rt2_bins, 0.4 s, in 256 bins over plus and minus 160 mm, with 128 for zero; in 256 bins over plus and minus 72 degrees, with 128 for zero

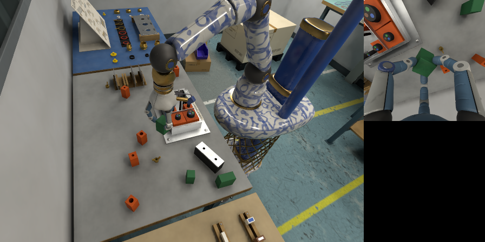R 532 124 164, 2 1 -100, 82 57 2, 39, tips 0 -26 145, 25 13 146, -25 14 146. Base. Camera 653 561 705, -26 -59 -77, -94 33 7

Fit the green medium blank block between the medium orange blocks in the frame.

0 83 78 128 128 128 99 212 128 128 128 128 128 128 128 127 128 128 128 128
